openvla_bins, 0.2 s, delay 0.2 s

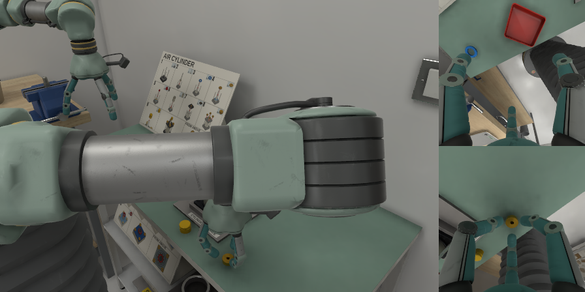R 17 223 675, 2 86 50, -55 43 -72, 34, tips 0 -25 146, 22 12 146, -22 13 146. L -334 -108 885, 2 86 50, 70 34 -62, 142, tips 0 82 147, 71 -41 147, -71 -41 147. Base. Camera 566, -3 -86 -50

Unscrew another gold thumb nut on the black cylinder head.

126 106 128 128 127 128 64 128 128 128 128 128 128 128 128 128 128 128 128 128 128 128 255 128 128 128 128 128 128 128 128 128 128 128 128
